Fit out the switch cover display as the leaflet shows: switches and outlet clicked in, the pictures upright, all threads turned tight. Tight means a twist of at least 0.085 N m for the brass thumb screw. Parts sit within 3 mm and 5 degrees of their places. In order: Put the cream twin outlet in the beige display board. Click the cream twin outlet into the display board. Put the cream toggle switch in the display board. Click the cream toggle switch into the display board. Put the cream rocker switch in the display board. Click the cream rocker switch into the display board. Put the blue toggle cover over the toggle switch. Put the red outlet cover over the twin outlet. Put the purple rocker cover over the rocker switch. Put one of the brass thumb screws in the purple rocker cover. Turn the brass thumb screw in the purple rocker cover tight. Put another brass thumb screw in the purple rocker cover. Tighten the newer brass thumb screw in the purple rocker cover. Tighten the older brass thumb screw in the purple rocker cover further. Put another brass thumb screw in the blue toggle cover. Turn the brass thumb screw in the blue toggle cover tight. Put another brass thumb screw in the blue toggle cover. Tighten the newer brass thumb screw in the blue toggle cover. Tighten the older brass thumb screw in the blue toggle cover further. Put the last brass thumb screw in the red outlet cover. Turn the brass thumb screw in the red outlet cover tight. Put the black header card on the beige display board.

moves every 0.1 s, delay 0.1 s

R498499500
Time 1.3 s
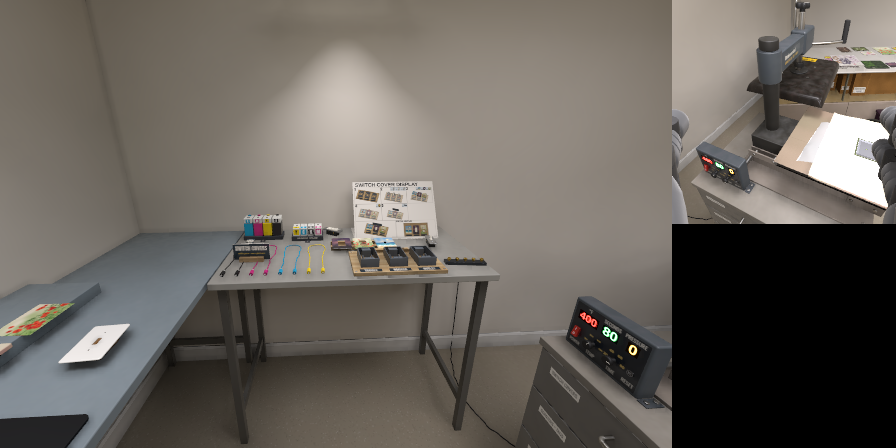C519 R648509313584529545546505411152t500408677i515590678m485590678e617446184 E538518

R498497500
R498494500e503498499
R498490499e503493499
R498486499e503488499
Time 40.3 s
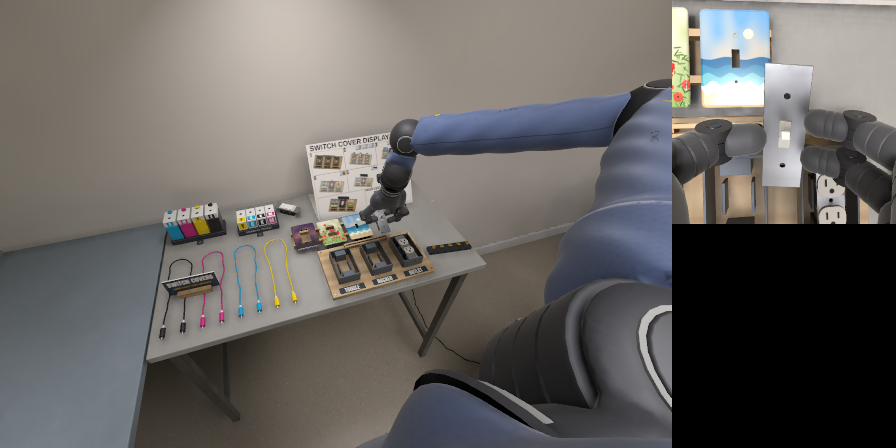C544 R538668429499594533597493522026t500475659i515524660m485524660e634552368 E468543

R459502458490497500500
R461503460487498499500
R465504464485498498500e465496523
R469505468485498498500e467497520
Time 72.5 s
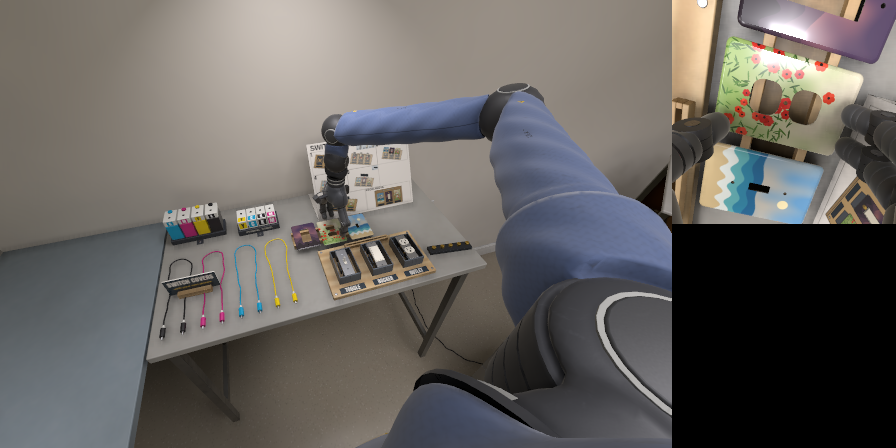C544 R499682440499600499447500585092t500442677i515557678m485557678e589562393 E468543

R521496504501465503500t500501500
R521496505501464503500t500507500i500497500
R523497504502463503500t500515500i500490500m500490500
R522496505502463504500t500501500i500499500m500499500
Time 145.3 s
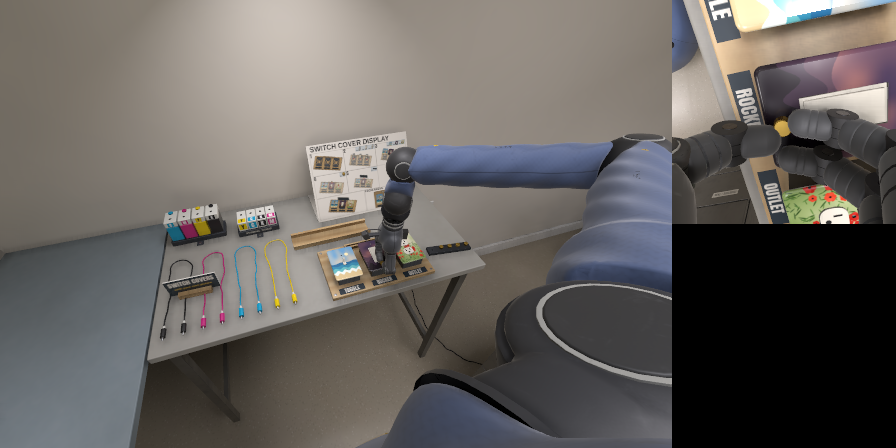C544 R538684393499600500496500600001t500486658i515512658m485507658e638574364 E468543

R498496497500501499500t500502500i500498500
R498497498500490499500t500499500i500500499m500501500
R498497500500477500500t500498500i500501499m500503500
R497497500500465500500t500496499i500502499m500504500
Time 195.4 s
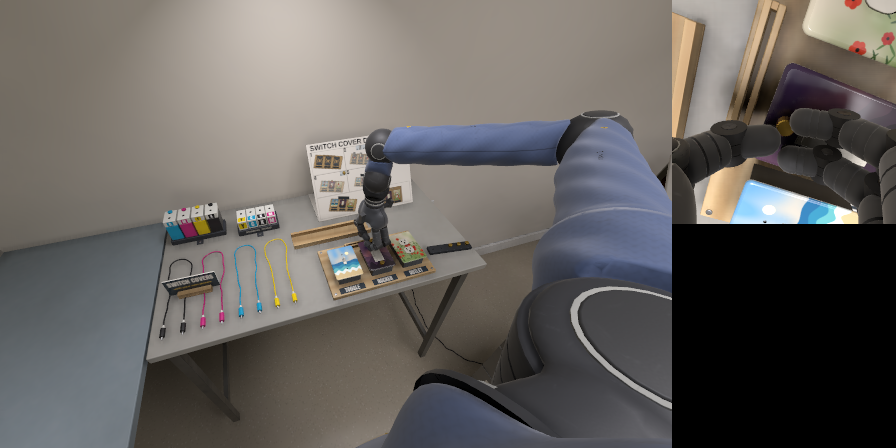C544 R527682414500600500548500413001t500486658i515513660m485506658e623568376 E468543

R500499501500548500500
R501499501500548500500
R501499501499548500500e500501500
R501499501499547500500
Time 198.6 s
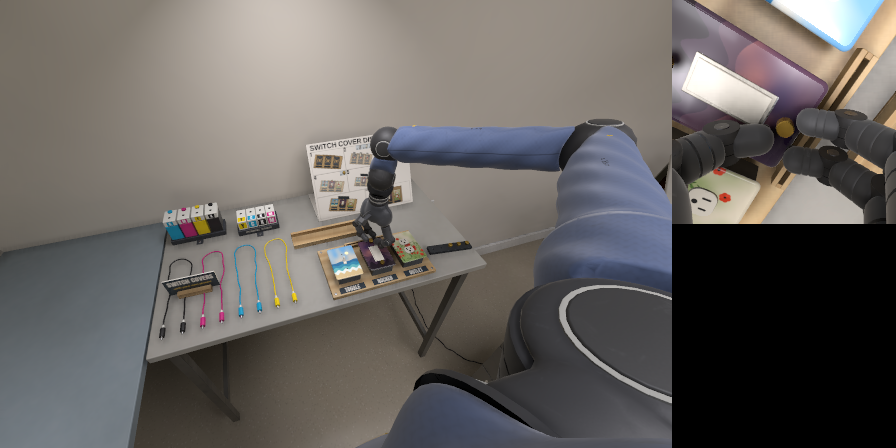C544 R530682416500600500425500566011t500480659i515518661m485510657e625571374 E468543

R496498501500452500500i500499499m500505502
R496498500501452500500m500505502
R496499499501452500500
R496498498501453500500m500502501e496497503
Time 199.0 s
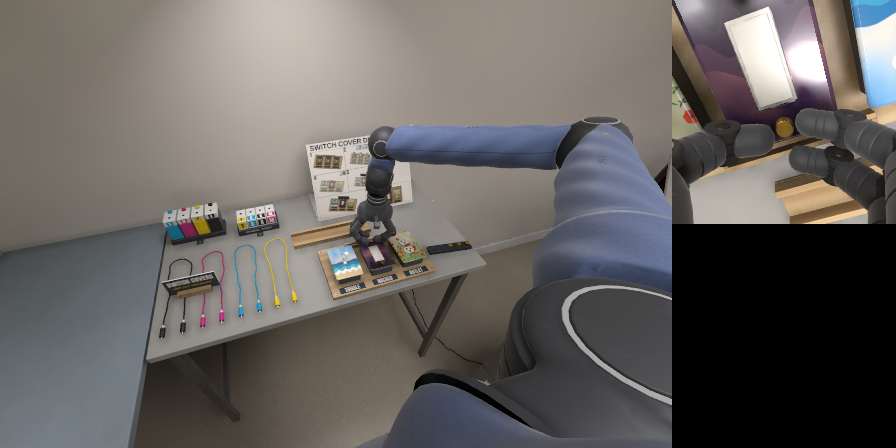C544 R529682417500600500400500499012t500482659i515518660m485515659e624571375 E468543

R496498497501453500500e498495502
R497498497501452500500
R498499496501452500500
R498498496501452500500
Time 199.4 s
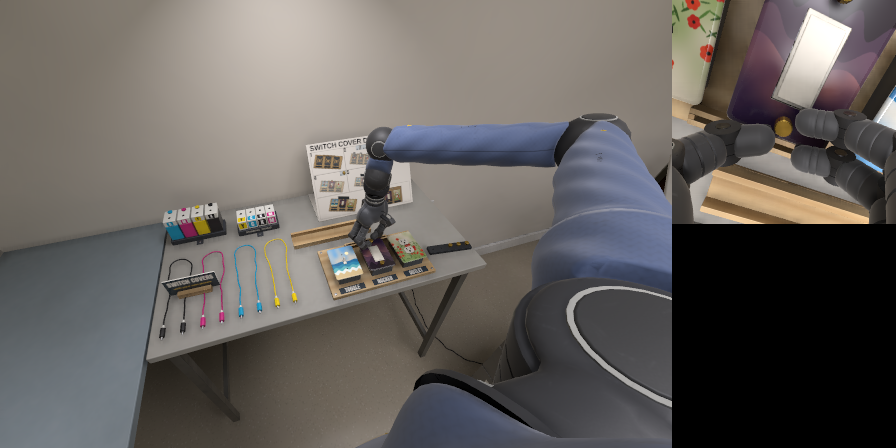C544 R527682416499600500425499434013t500482659i515517660m485517660e623570375 E468543

R498498496501452499500
R498498496500452499500e498497502
R499499495500452500500e499496501
R500498495501452500500
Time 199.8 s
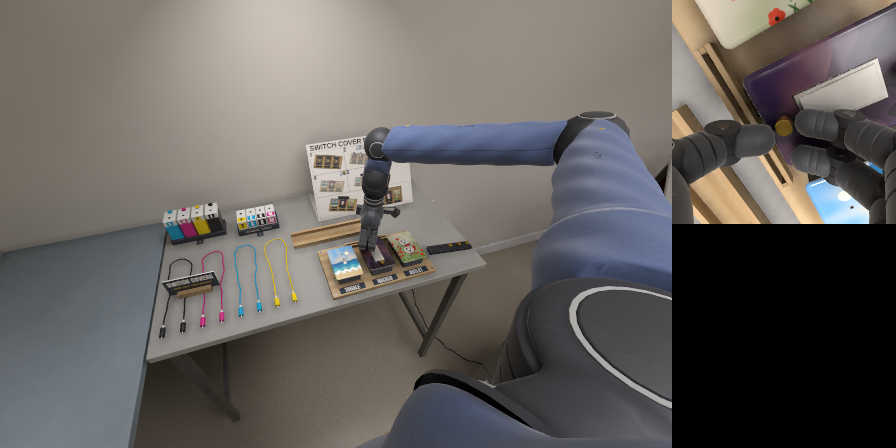C544 R527682415500600500488500401013t500482659i515517660m485517660e622569376 E468543

R501498495501452500500
R501498496500452500500
R501499496500453500500
R501499497501453500500e502497499
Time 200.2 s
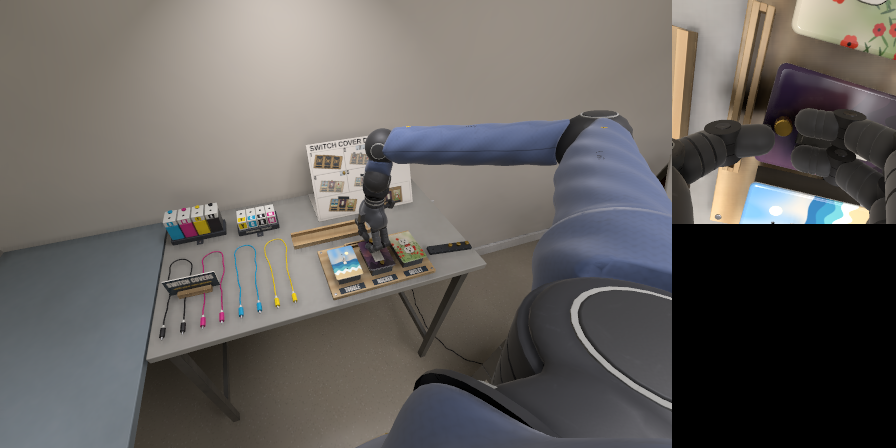C544 R527682414500600499556500417013t500482659i515517660m485517660e623568376 E468543

R502498497501452500500
R503498497501452500500
R503499497500452500500
R502499498500458500500e502497499
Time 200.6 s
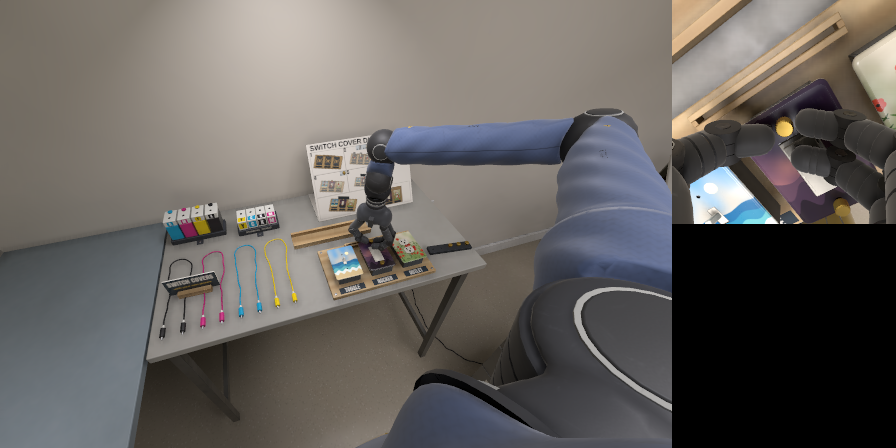C544 R528682413500600500597500475013t500482659i515517660m485517660e624567375 E468543

R501498498500467500500t500502500i500498500m500499500
R501498498500479500500t500505500i500495500m500496500
hold
Rt500504500i500499500m500495500
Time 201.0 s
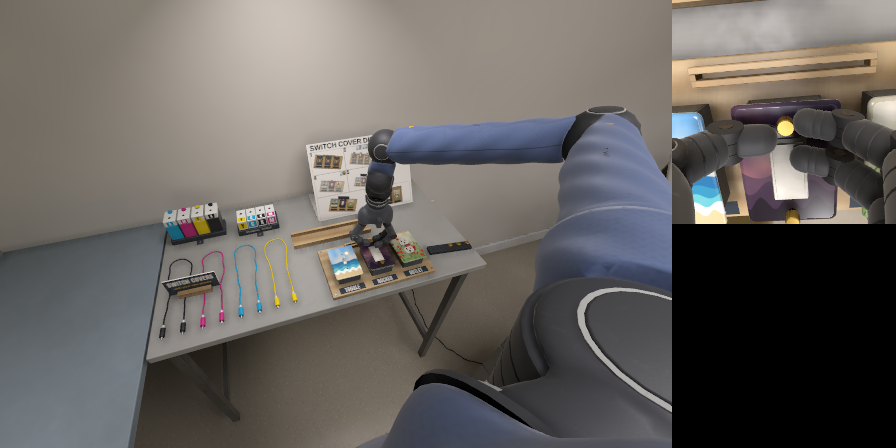C544 R529682413500600499599500517008t500484659i515515660m485515660e624566375 E468543

Rt500499500i500501500m500495501
hold
Rm500495500
Rt500503499i500497499m500500499
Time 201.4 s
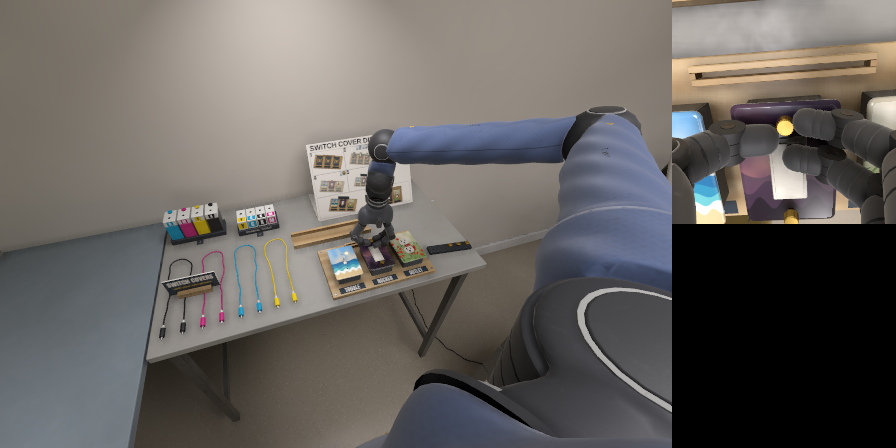C544 R529682413500600499599500517005t500484659i515516660m485510660e625566375 E468543

Rt500506497i500495498m500498498
Rt500508496i500493497m500497497
Rm500497498
R500498499501508500500t500507496i500493497m500497498
R499498499500520500500
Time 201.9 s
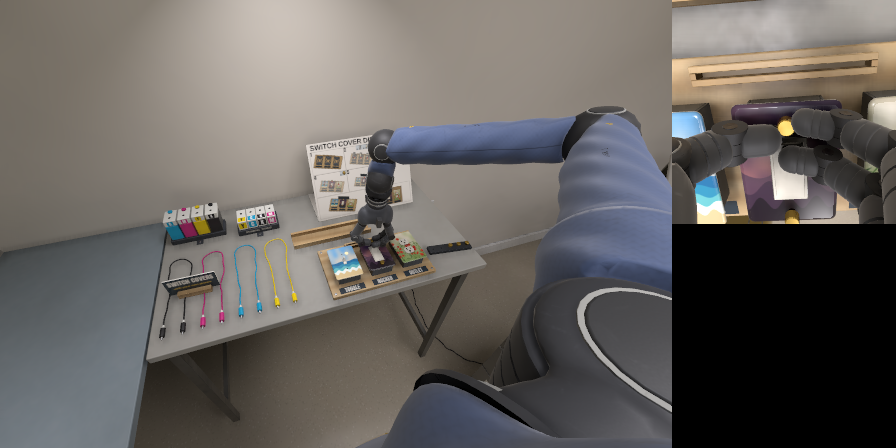C544 R529682413500600499599500517001t500487658i515515660m485506658e625566375 E468543

R498498499500532500500m500499500
R497498500500542500500
R497498500500547500500e497500502
R497498500500548500500t500507496i500492497m500499500
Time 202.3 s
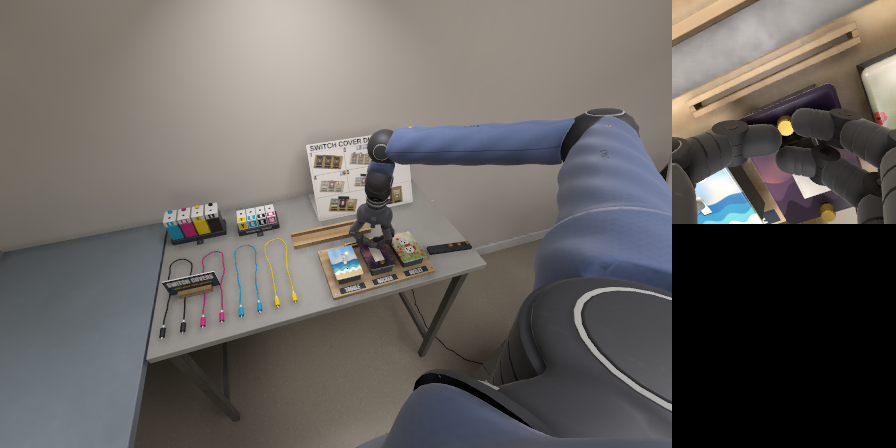C544 R528682413500600500596500473001t500487658i515515660m485505657e624567375 E468543

R498498501500548500500
R498498501499548500500
R499499501499548500500
R499499501500548499500
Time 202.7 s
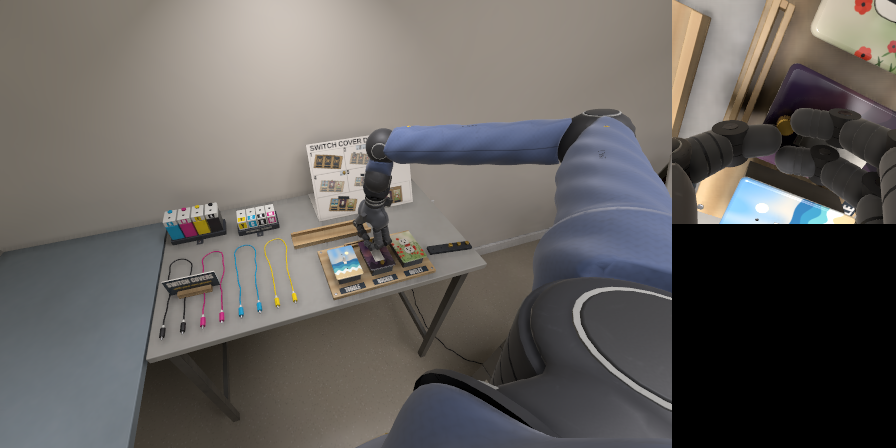C544 R527682414499600500555500416000t500486659i515514661m485504657e623568375 E468543

R500499501500548499500e499500501
R500499501500548500500
R501499501499549500500
R502498501499549500500
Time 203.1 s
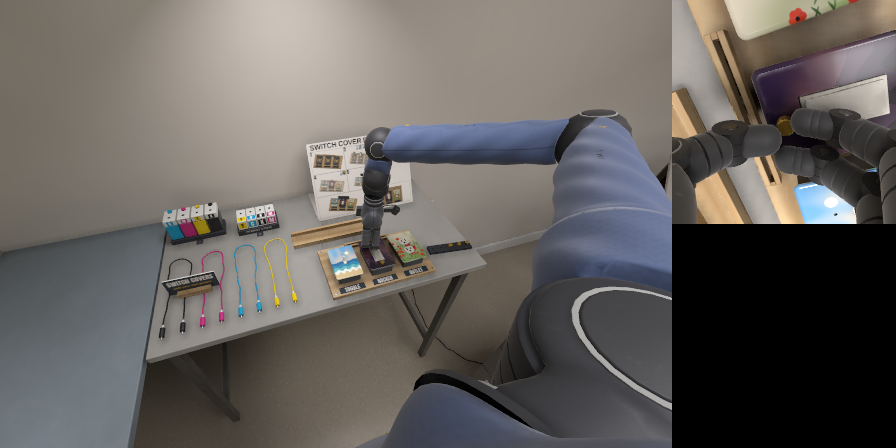C544 R527682415500600500487500401000t500486659i515514661m485504657e623568376 E468543

R502499500500548500500
R502499500500548500500e501501499
R502498499499548500500
R502499499499548500500
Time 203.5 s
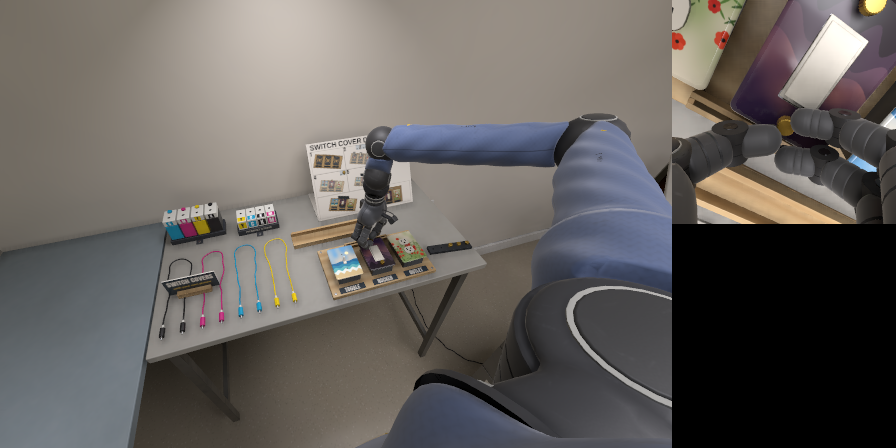C544 R527682417500600500430500428000t500486659i515514661m485504657e623569375 E468543

R503499498500548500500
R503498498500548500500
R502499498500548500500e503501498
R502499497500548501500
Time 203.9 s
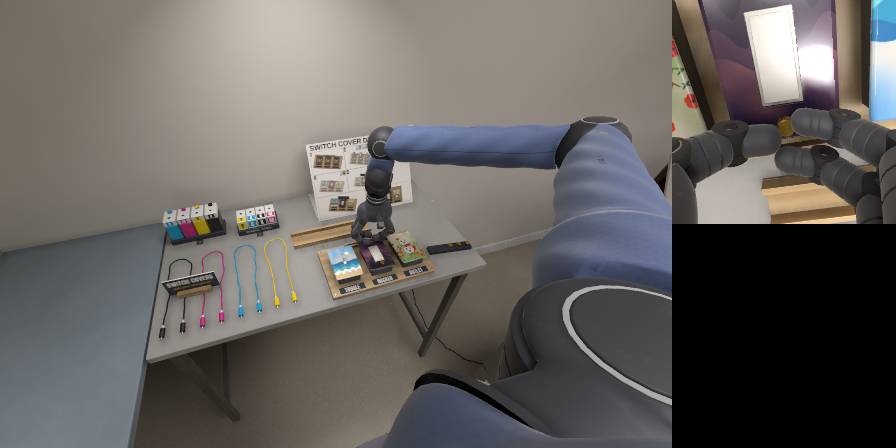C544 R529682417500600500400500492000t500487659i515514661m485504657e624571375 E468543

R502498497499548501500
R501498496499548500500
R501498496500548500500
R500498496500548500500e503500498
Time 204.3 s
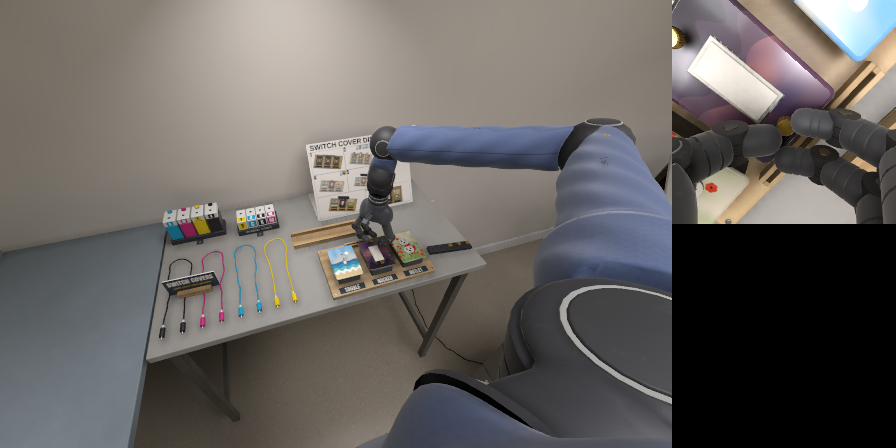C544 R530682416500600500425500567000t500487659i515514661m485504657e625572374 E468543

R500498496500548500500e503500498
R500498496500544500500e501501499
R499498497500536500500
R499498498500525501500
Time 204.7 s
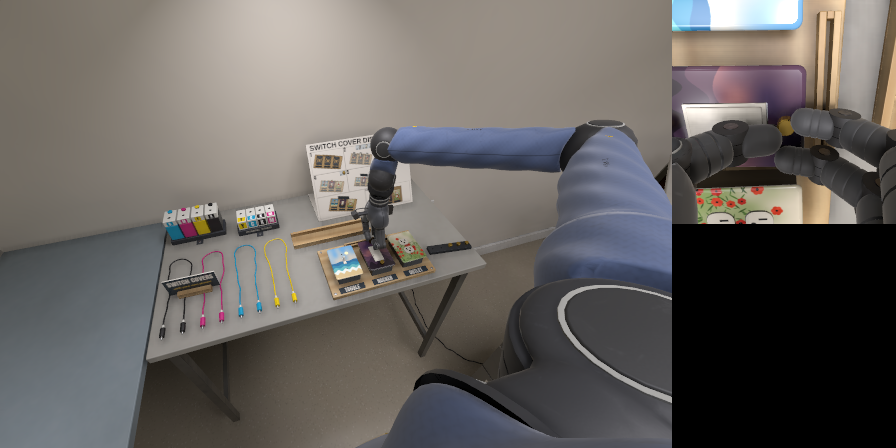C544 R531682415500600500486500599000t500487659i515514661m485504657e626572373 E468543

R499498498500512501500
hold
hold
R499498499501500500500t500506497i500493497
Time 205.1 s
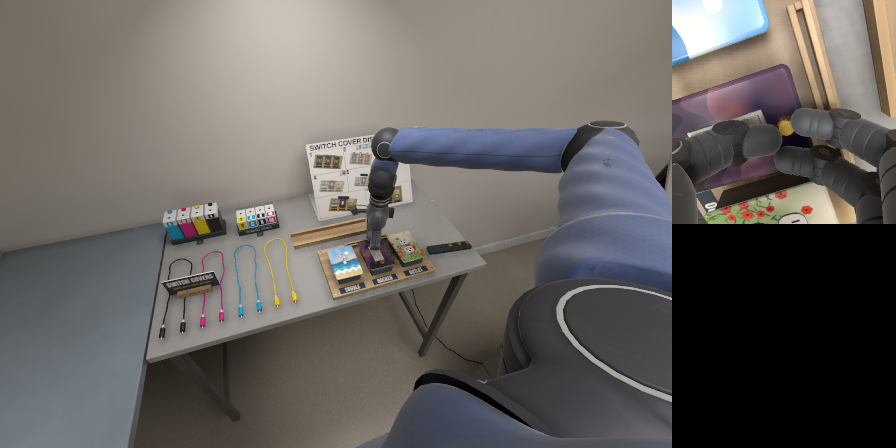C544 R531682415500600499509501600000t500487659i515514661m485504657e626572373 E468543

R499498500501498500500t500502499i500497499
R499499501500481500500t500499500i500501500m500501500
R499499502500463500500t500498500i500502500m500502500
R499499502501454500500t500497500i500504500m500504500
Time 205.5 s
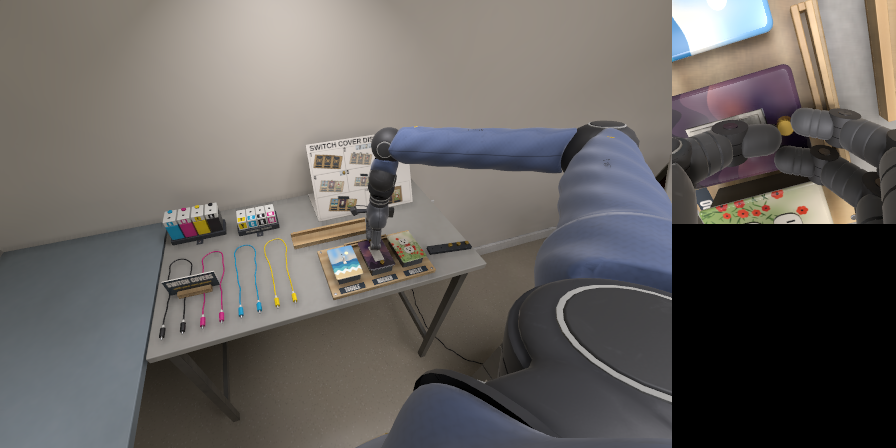C544 R531682415500600500498500600001t500486659i515514661m485504657e626572373 E468543

R499499502501452500500t500496500i500505500m500505500e499497501
R498499501501452500500t500495499i500503499m500510501
R497498501501453500500i500500499m500509502
R497498500501453500500t500499499m500507502
